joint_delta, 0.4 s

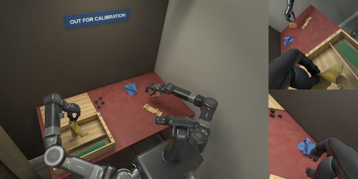R joints 83 64 -89 89 77 -29 12, 606 -331 987, 29 10 -95, 90 32 31, 22, tips 15 28 124, 24 66 125, 6 65 125, -10 40 66, -22 39 60. L joints 93 46 -74 61 113 -96 -69, 533 305 1087, 0 10 -100, -1 100 10, 0, tips 15 -34 125, 24 -47 125, 8 -49 126, -10 -43 56, -22 -42 51. Torso joints 321. Base. Camera -194 369 2026, 60 -40 -69, -49 -87 9

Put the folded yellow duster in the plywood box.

R500500500500500500500501t500500500i500500500m500500500r500500500l500500499 L484524501427477473400500t501480493i496508496m497509495r500500500l500500500
